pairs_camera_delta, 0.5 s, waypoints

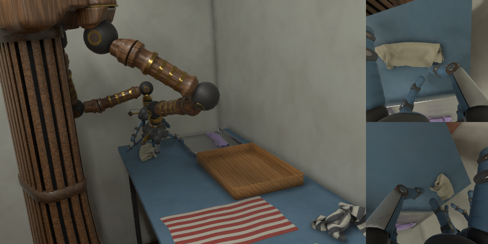R -147 136 1972, -6 69 72, -24 -71 66, 25, tips 0 -22 179, 146 0 158, 0 22 178, -146 0 157. L -185 79 2209, 9 96 26, -74 -11 66, 24, tips 0 22 179, 146 0 157, 0 -22 179, -146 0 157. Base. Camera 725, -8 -96 -26

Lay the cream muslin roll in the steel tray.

R: position x=+10 y=+13 z=-49 rotation rx=+1.8 ry=-4.8 rz=-0.4 grip=-1 thumb thumb_x=+0 thumb_y=+0 thumb_z=+0 index index_x=+0 index_y=+0 index_z=+0 middle middle_x=+0 middle_y=+0 middle_z=+0 ring ring_x=+0 ring_y=+0 ring_z=+0 | L: position x=-11 y=+14 z=-29 rotation rx=-2.5 ry=-30.7 rz=-7.9 grip=-1 index index_x=+0 index_y=+0 index_z=+1 middle middle_x=+0 middle_y=-1 middle_z=-1 ring ring_x=+0 ring_y=+0 ring_z=+0 | base forward=+0 left=+0 turn_left=+0.0
